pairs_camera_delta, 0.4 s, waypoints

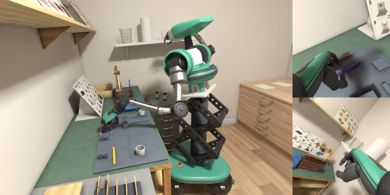R 188 -502 1543, -43 82 38, -89 -46 -1, 9, tips 15 29 125, 15 64 126, 7 43 74, -10 40 66, -22 39 60. L -226 177 1079, 3 80 61, 98 -14 14, 15, tips 17 -24 106, 18 -65 107, 6 -44 74, -10 -40 65, -21 -39 59. Base. Camera 1315, -8 -94 -34

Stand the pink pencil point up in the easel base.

R: position x=+0 y=+0 z=+0 thumb thumb_x=+0 thumb_y=+0 thumb_z=+0 index index_x=+0 index_y=+0 index_z=+0 middle middle_x=+0 middle_y=+1 middle_z=+0 ring ring_x=+0 ring_y=+0 ring_z=+0 little little_x=+0 little_y=-1 little_z=+0 | L: position x=-3 y=+5 z=-1 rotation rx=+2.5 ry=-1.7 rz=+2.4 grip=-6 thumb thumb_x=+0 thumb_y=-4 thumb_z=+0 index index_x=+0 index_y=+4 index_z=-1 middle middle_x=+0 middle_y=+0 middle_z=-1 ring ring_x=+0 ring_y=+0 ring_z=+0 little little_x=+0 little_y=+0 little_z=-1 | base forward=+0 left=+0 turn_left=+0.0
